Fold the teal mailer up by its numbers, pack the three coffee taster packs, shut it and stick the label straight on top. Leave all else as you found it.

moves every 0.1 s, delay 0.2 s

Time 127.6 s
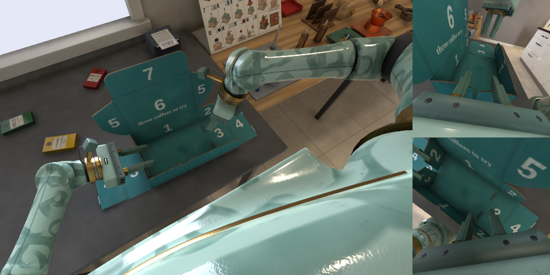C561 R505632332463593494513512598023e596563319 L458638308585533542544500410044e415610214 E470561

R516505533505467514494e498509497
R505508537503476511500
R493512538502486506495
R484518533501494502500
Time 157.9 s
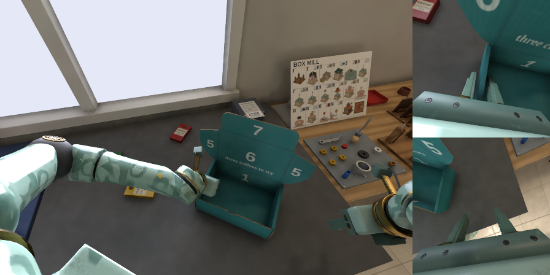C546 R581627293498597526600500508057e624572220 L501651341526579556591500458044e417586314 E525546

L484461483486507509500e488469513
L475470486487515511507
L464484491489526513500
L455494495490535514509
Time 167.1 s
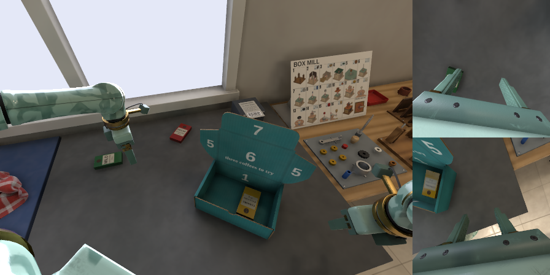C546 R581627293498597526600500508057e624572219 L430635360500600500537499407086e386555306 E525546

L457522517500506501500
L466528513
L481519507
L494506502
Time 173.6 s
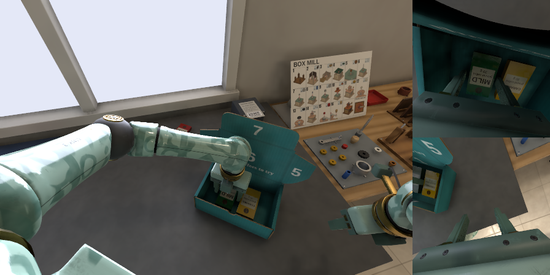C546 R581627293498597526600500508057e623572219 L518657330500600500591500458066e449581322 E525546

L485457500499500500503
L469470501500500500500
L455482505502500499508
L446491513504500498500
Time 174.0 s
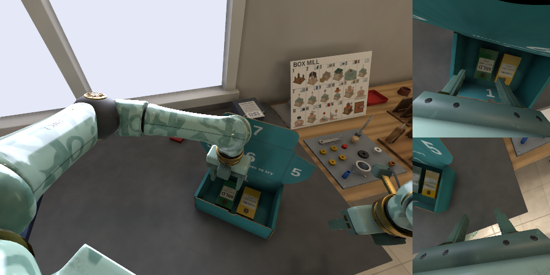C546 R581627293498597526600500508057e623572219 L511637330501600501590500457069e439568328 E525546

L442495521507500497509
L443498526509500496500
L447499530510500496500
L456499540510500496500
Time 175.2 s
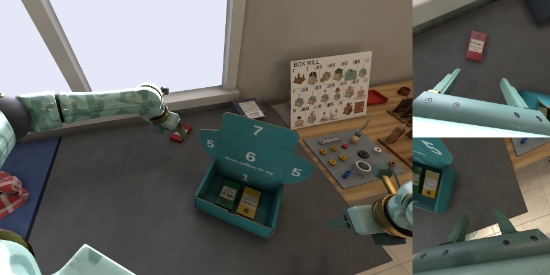C546 R581627293498597526600500508057e624572219 L470635386518591537590500457089e407565320 E525546

L501529533
L501520518501500500500
L502507506
hold
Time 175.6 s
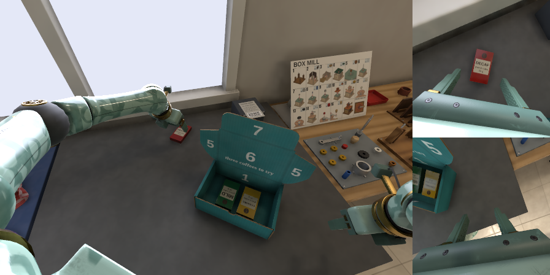C546 R581627293498597526600500508057e623572219 L470645400519590539590500457089e417571322 E525546

hold
L501500499
hold
hold
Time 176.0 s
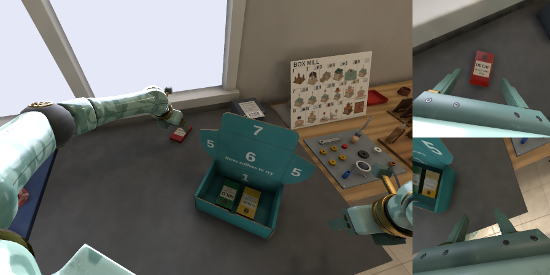C546 R581627293498597526600500508057e624572219 L470646400519590540590500457089e420572323 E525546

L503511501500501500494
L506522503500501500489
L506523504500501500500
L504517505500501500496
L503514505
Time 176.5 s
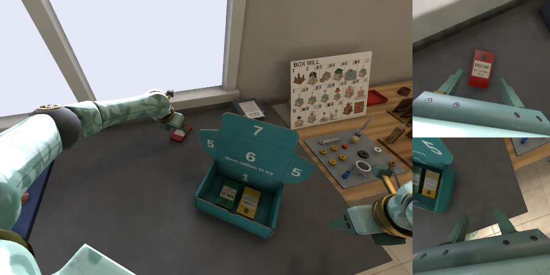C546 R581627293498597526600500508057e624572219 L472652401519590539590500456078e426576323 E525546

L503511505
L502506503
hold
hold
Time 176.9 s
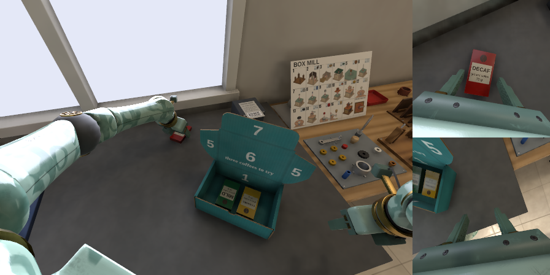C546 R581627293498597526600500508057e623572219 L473658403520590539589500455074e433579323 E525546

L499500500501500500478
hold
hold
L500499499
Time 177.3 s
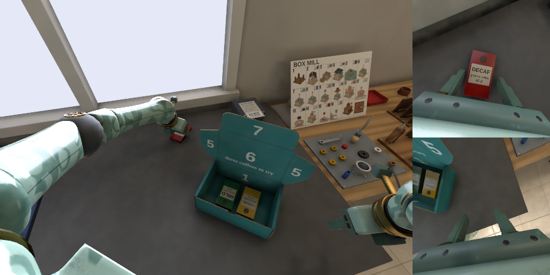C546 R581627293498597526600500508057e624572219 L473658404520590540589500455054e432579323 E525546

L500497499
L500487500e491491503
L500476500e485485504
L500471499
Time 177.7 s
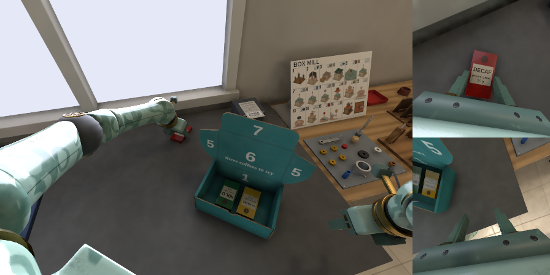C546 R581627293498597526600500508057e624572219 L473657403520590540589500455054e430577323 E525546

L500473499
L500483499
hold
hold
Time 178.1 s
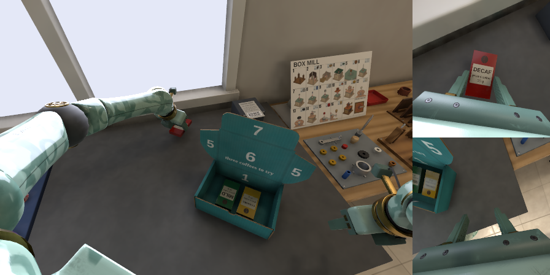C546 R581627293498597526600500508057e624572220 L473646403519590540589501455054e425572324 E525546

hold
hold
L499483481
L498468461
L495469449
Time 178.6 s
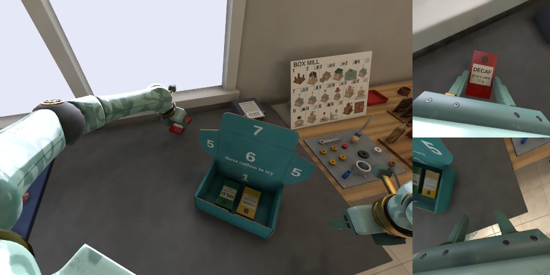C546 R581627293498597526600500508057e624572219 L473646403520590540589500455054e425572324 E525546

L496480444499500499500
L497491440
L499497438499499500500
L504500437
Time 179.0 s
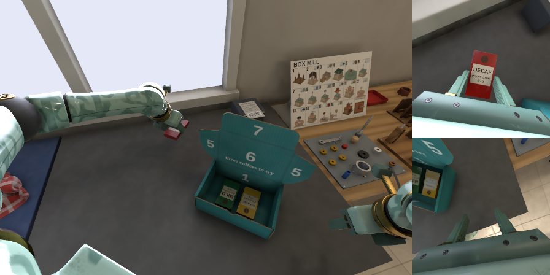C546 R581627293498597526600500508057e624572220 L472634384520590540589500455054e405565319 E525546

L511500438e489499492
L521500442e501503500
L531501448
L542501457
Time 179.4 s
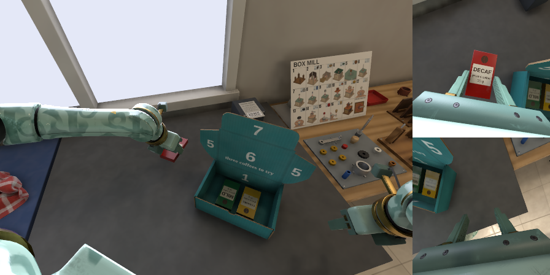C546 R581627293498597526600500508057e624572220 L474633354519590540590500456054e397564313 E525546

L551500466500499500500
L556500471
L557500473e557519516
L556502477e559516512
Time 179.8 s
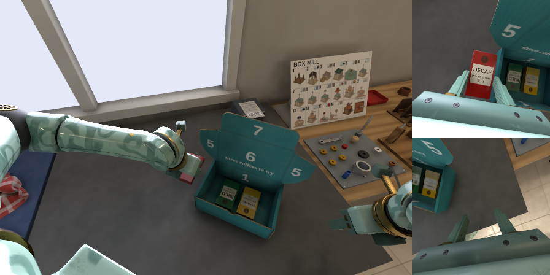C546 R581627293498597526600500508057e624572220 L493634336519590540590500457054e414574320 E525546

L554505482e557515506
L549512491
L542519499499500499500
L526530501
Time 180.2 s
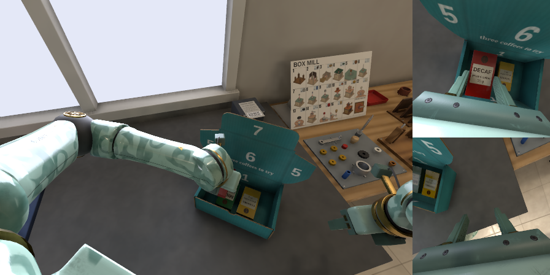C546 R581627293498597526600500508057e623572220 L517636327518590540590501457054e439581323 E525546

L511536501
L502532501
L499523501
L498512500
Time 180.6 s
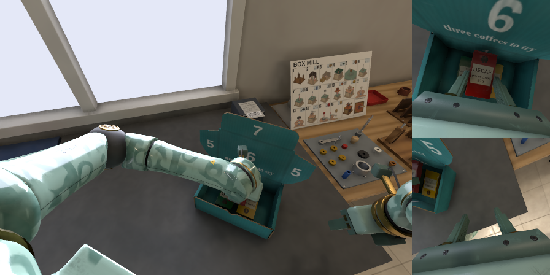C546 R581627293498597526600500508057e623572219 L527647327518590539591500457054e446586319 E525546

L498504500501500500512
hold
hold
hold
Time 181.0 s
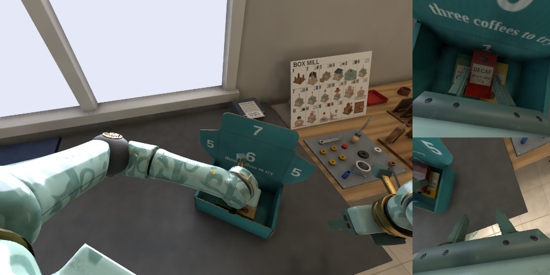C546 R581627293498597526600500508057e623572220 L527653328519590540591500457065e446589318 E525546

L500496500
L500478499e499489508
L498459499e496481513
L488458499
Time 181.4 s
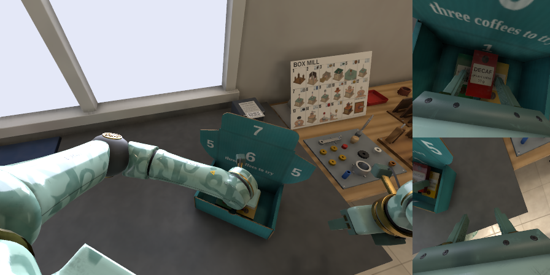C546 R581627293498597526600500508057e623572219 L526653328519590540590500457066e446589318 E525546

L475466499500501500500
L462476503501505499500
L453484508502512497496
L448488517504522495500
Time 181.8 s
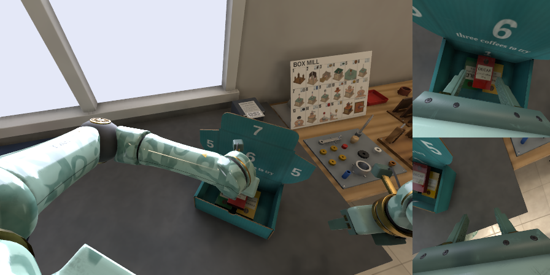C546 R581627293498597526600500508057e623572219 L519636327520589540590500455066e434580323 E525546

L448490525506530493495
R499499500 L452490527507532492500
R500499501501499500500 L457491525507530492500e442459474
R500498502502497501500 L466491523506526493500e462465480
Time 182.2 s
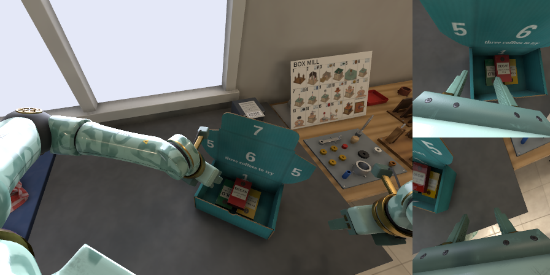C546 R581627293498597526600500508057e624572219 L498631336541584535568497427059e401567315 E525546

R499495505503495502500 L476492520504520493500e478475487
R498494507504494503500 L482494517504516493500
R497493508505493504500 L486494518504515493497
R495489512508489505500 L491494521504514493500
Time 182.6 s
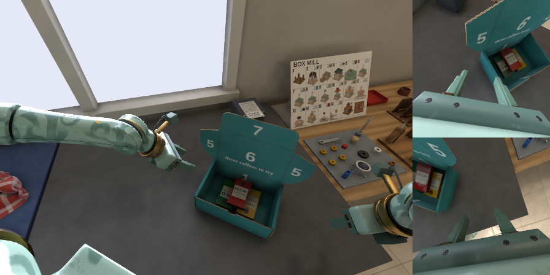C546 R580626295494595529599502513057e624572218 L484628345560577523539497408059e388555308 E525546

R494485517510485507500 L495493523503513492500e501508499
R492482522513480509500 L501493524503513490500e505518501
R489477528517474512500 L508493526502513487500
R487472532520470514500 L514491530502512485500
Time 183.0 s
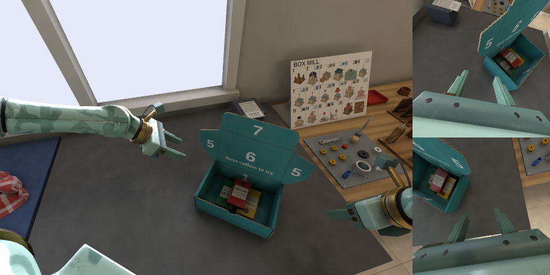C546 R578621301479590538594508533057e624572216 L480625355572568513520498402056e389558308 E525546

R487470535521468515500 L517490531502511485500e528532513
R487471536522468516500 L516490531502511485500e535536513
R486471536522468516500 L515491531501511485500e545534515
R488476528519474512500 L512493524501508488500e542525514
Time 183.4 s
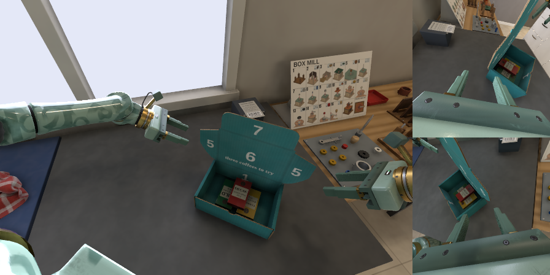C546 R573609316443569545568510572057e621576223 L487621368587550500501498400056e401571313 E525546

R494486514511487506500 L506497511501504494500
R498495502503496502500
L499498499
hold
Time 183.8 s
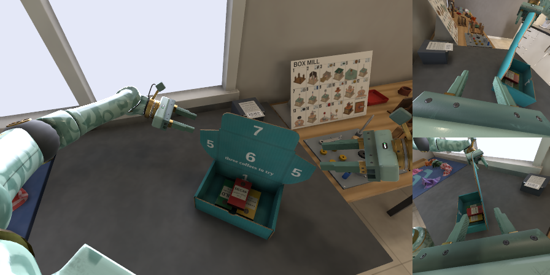C546 R569601325422550537543500590057e615579232 L491619376592537491490500400056e412578316 E525546

R500501500
hold
hold
hold
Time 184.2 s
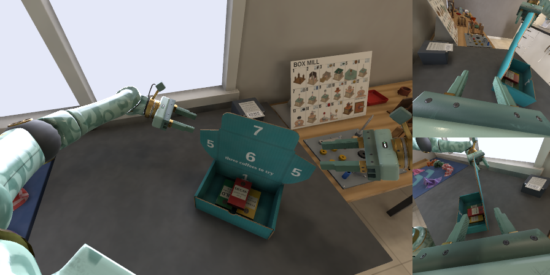C546 R569601325421550537542500591057e615579233 L491619376592537491491500400056e412578317 E525546

hold
R485510507 L503500498
R470519513500500500492 L506500496500501500500
R464522515 L507501496e504506499
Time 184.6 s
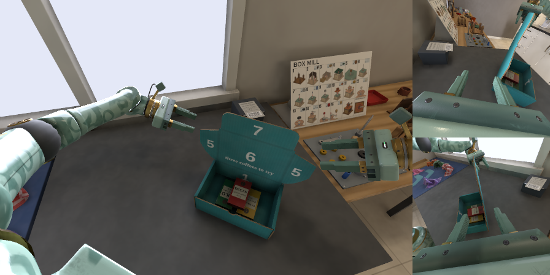C546 R569601326422550537543500590057e614580234 L491619376592537491491500400056e412578317 E525546

R467520514500500500483 L507500496500501500500e504507499
R472518513 L507500496500502500500e504505500
R477515510 L506500497500502500500e505504501
R486508506
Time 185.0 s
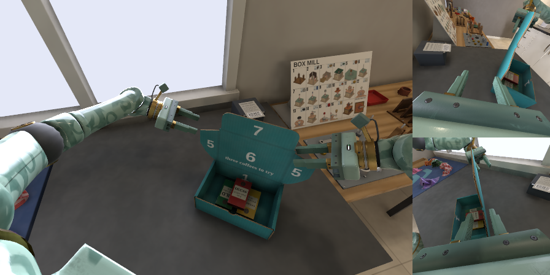C546 R554610332421550536542501591035e606586241 L494619374592537490489500401056e414580317 E525546

hold
hold
R501500499500501500465 L500499499
hold
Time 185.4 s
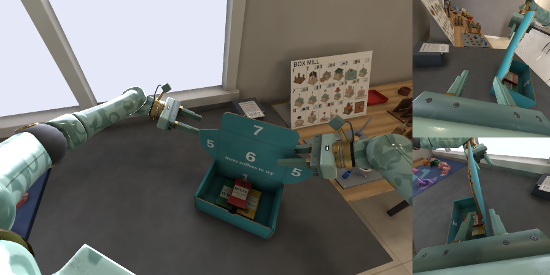C546 R549613335421550536542500591035e604587243 L495619374592537489488500401056e414580317 E525546

hold
R500499499
L502500498
L510500490500503500500e504506498
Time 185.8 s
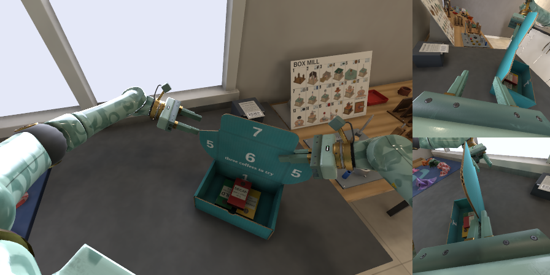C546 R549614335422550537543501590002e604587242 L495619374592537489488500401056e414580316 E525546

L518500481500506500500e506512495
L514501474500506500500e498514490
L505502469500505500500e490514485
L505502468500507500500e494510489
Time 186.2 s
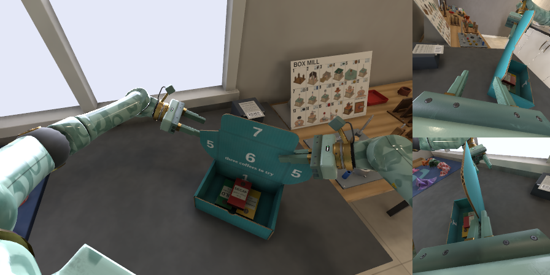C546 R549614334421550537543501590002e604587242 L500619368591537484482500402056e415584314 E525546

L513503468500511500500e503506497
L521503472500513500500
R500500501500501500500 L524503476500513500496
L522502482500510500500
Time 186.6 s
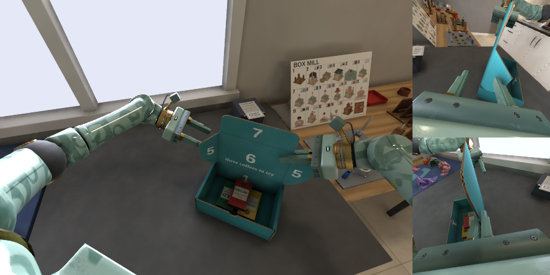C546 R549614334421550536542500591002e604587243 L503621356588538472470500405056e415588312 E525546

R499499501 L519501486500507500491
L518499492
L517499496500501500491
L515499499
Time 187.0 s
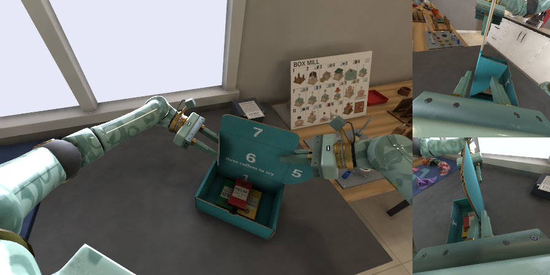C546 R550614335422550537543500590002e604587243 L512621348584538461457500410043e422589314 E525546

L513499500500500500489
L511499500
L508500500500499500490
L505500500
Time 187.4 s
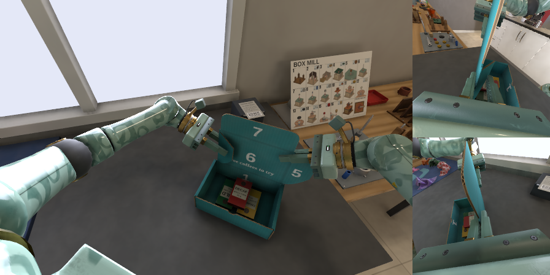C546 R549614335422550537543500590002e604587243 L518621348584538460457500410023e426589315 E525546

L503500500
hold
hold
L500499499500500500493
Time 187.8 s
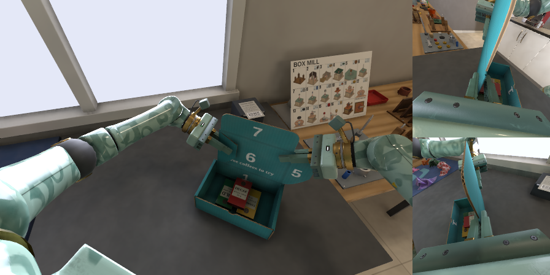C546 R549614335422550537543500590002e604587243 L520621348584538461457500410013e427590315 E525546

hold
L500499500
hold
L500500500500499500496
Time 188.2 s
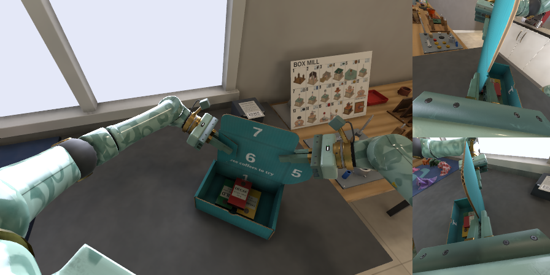C546 R549614335421550536542500591002e604587243 L520621348583538460457500410009e427590315 E525546

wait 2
R504497498500501500540
R510493495500501500540
R522485489500500500540 L500499500
R532479485500500500500
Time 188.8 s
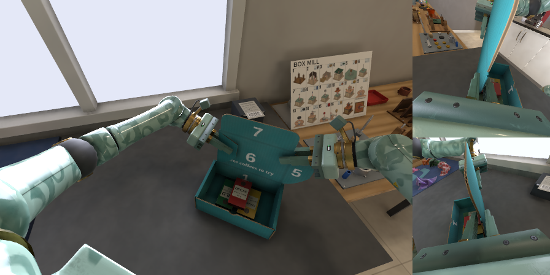C546 R551612334422550537543500590042e605586241 L520621348584538460457500410009e427590315 E525546

R538479489501502501500
R539484497501505502500
R534496511502510503500
R528508522503514504500
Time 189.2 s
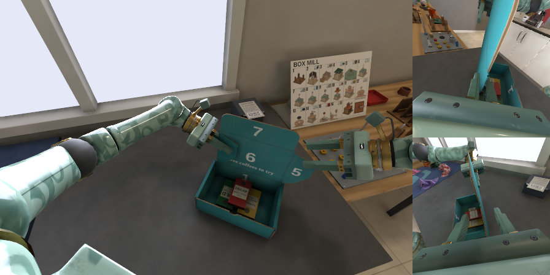C546 R567604330423549540546500589057e612582235 L520621348584538461457500410009e427590315 E525546

R516521516503513505500
R504529503504510506500
R495528492504507505500
R487524485
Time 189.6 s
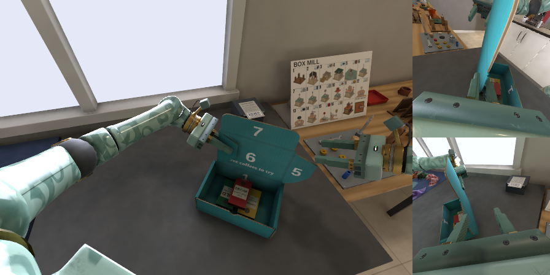C546 R575611335428541556561500579057e610588232 L520621348584538460457500410009e427590315 E525546

R479517482501498501500
R472513482501493500500
R466511489500489500500
R463510496500486500500
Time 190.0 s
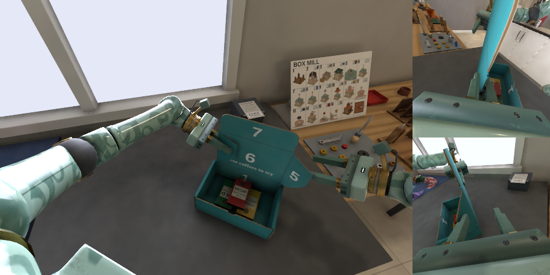C546 R568619330427537557561500579056e608593226 L520621348583538460456501410009e428590315 E525546

R466507502500486500500
R471503504500490499489
R477500507500495499500
R482499509500498500487
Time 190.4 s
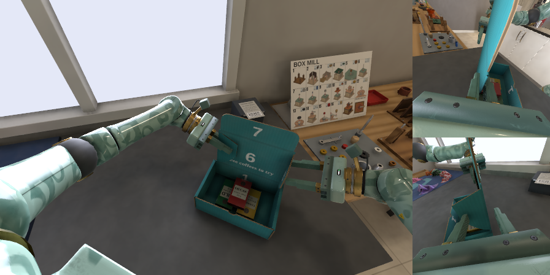C546 R553622329417537541545500590049e602596233 L520621348584538460457500410009e427590315 E525546

R486499511
R488499512500500500490
R492499510500500500489
R493500507500500500487
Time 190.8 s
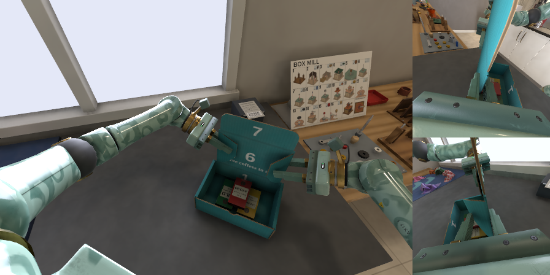C546 R547622333416537540543500590027e599596238 L520621348583538460457500410009e427589315 E525546

R495500504
R497499502
R498499501
hold
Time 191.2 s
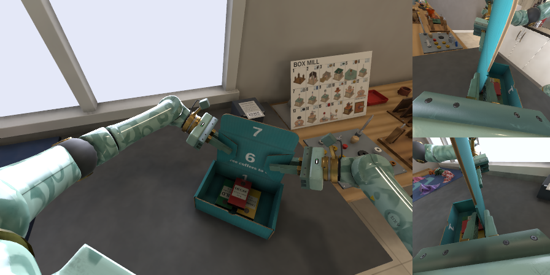C546 R545622335416537539542501591014e596595242 L520621348583538460456500410009e427589315 E525546

hold
R499500500500501500493
hold
hold
hold
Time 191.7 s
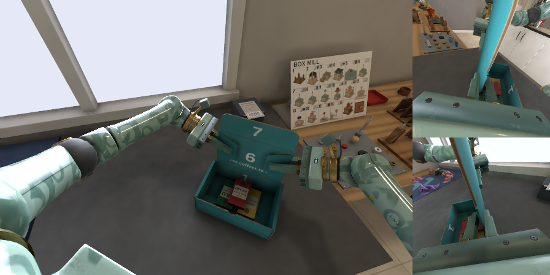C546 R545622336416537539542501591010e596595242 L520621348583538460456501410009e427590315 E525546

R500499500501501499496
hold
R500500500500501500500
hold
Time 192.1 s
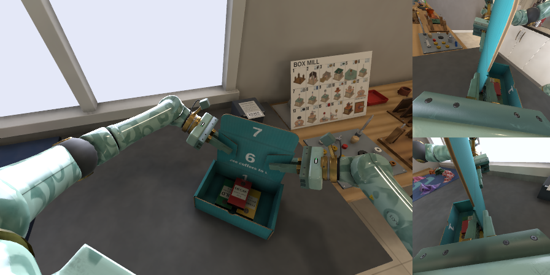C546 R545622336416537539542500591009e596595242 L520621348583538459456501410009e428589315 E525546

hold
L498498502500498500521
L492495504
L477489511
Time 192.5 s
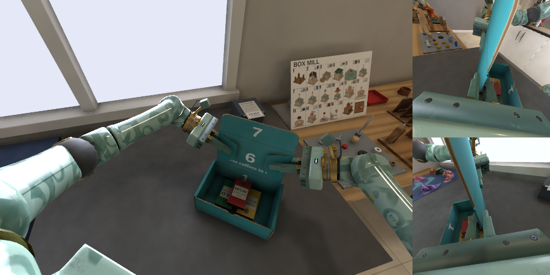C546 R545622336416537538541500591009e596595242 L520621348583538459456500410014e427589315 E525546

L463483516
R499500498502500499500 L457481517503501499500
R498500495506500497500 L459482513508504498500
R496502489514500493500e506508481 L471486501519510497500e480489499
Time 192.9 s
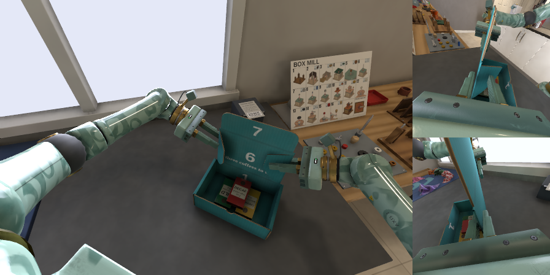C546 R545622336416537540543500590009e596595242 L508616353584538461457501410030e422587316 E525546

R493504484522500489500 L483491488531516495493e480494495
R492506480526500487500 L489494481538520494500
R492509480527499487500 L490495480540521494493
R491512481528499487500 L490495480540521494500
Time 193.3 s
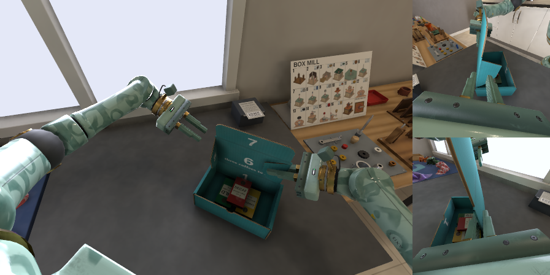C546 R542624330422536551541467585009e597601230 L497611351579549462441540430023e411582313 E525546

R492514482528499486500 L491495480540521493493
R492516484527499486500 L492495479540521493500
R493517486526499487500 L495495478537519494492
R495513490519500491500 L507497471527514497500
